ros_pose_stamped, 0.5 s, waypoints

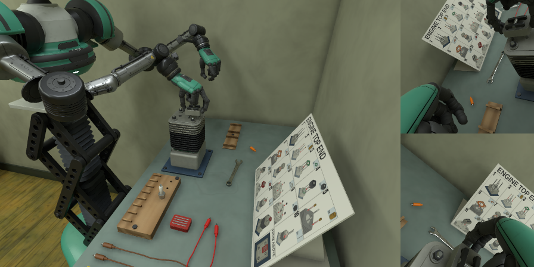R 501 69 243, 5 1 -100, 100 3 5, 53, tips 15 13 124, 23 80 125, 6 81 125, -10 42 56, -22 42 51. L 491 311 278, -1 2 -100, -77 64 2, 10, tips 18 -29 106, 17 -64 108, 7 -44 74, -10 -40 66, -22 -39 59. Base. Camera 747 -676 582, -25 83 -49, 96 28 -1
right_pose: {position: {x: 0.5007, y: 0.0687, z: 0.2432}, orientation: {x: 0.696, y: 0.717, z: 0.021, w: 0.013}}
right_gripper: {position: 0.0529}
right_thumb: {thumb_x: 0.0154, thumb_y: 0.0125, thumb_z: 0.1243}
right_index: {index_x: 0.0234, index_y: 0.0804, index_z: 0.1253}
right_middle: {middle_x: 0.0061, middle_y: 0.0805, middle_z: 0.1253}
right_ring: {ring_x: -0.0099, ring_y: 0.0422, ring_z: 0.0561}
right_little: {little_x: -0.0216, little_y: 0.0417, little_z: 0.0513}
left_pose: {position: {x: 0.4908, y: 0.3106, z: 0.2778}, orientation: {x: 0.425, y: -0.905, z: -0.010, w: 0.000}}
left_gripper: {position: 0.0098}
left_thumb: {thumb_x: 0.0176, thumb_y: -0.0292, thumb_z: 0.1064}
left_index: {index_x: 0.0175, index_y: -0.0644, index_z: 0.1080}
left_middle: {middle_x: 0.0065, middle_y: -0.0435, middle_z: 0.0738}
left_ring: {ring_x: -0.0100, ring_y: -0.0400, ring_z: 0.0658}
left_little: {little_x: -0.0215, little_y: -0.0389, little_z: 0.0593}
base: {forward: 0.0000, left: 0.0000, turn_left: 0.000}

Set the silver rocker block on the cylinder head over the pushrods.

right_pose: {position: {x: 0.5006, y: 0.0689, z: 0.2315}, orientation: {x: 0.696, y: 0.717, z: 0.021, w: 0.013}}
right_gripper: {position: 0.0382}
right_thumb: {thumb_x: 0.0162, thumb_y: 0.0299, thumb_z: 0.1225}
right_index: {index_x: 0.0226, index_y: 0.0704, index_z: 0.1244}
right_middle: {middle_x: 0.0060, middle_y: 0.0720, middle_z: 0.1234}
right_ring: {ring_x: -0.0100, ring_y: 0.0424, ring_z: 0.0558}
right_little: {little_x: -0.0211, little_y: 0.0412, little_z: 0.0518}
left_pose: {position: {x: 0.4907, y: 0.3106, z: 0.2779}, orientation: {x: 0.424, y: -0.905, z: -0.010, w: 0.000}}
left_gripper: {position: 0.0100}
left_thumb: {thumb_x: 0.0176, thumb_y: -0.0286, thumb_z: 0.1064}
left_index: {index_x: 0.0173, index_y: -0.0642, index_z: 0.1079}
left_middle: {middle_x: 0.0065, middle_y: -0.0436, middle_z: 0.0740}
left_ring: {ring_x: -0.0100, ring_y: -0.0401, ring_z: 0.0658}
left_little: {little_x: -0.0213, little_y: -0.0389, little_z: 0.0593}
base: {forward: -0.0001, left: -0.0001, turn_left: 0.000}
